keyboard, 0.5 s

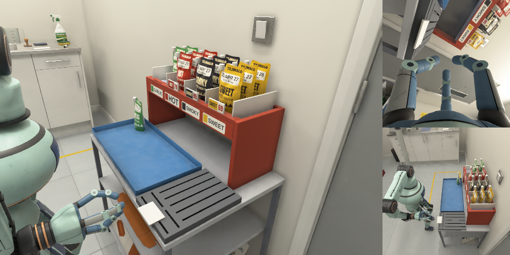R -185 462 475, 81 1 59, 0 -100 1, 29, tips 0 -23 146, 19 11 146, -19 11 146. Base. Camera 571, 1 44 90, 100 -2 0

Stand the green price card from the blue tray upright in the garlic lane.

> d6 f14 w3 i1
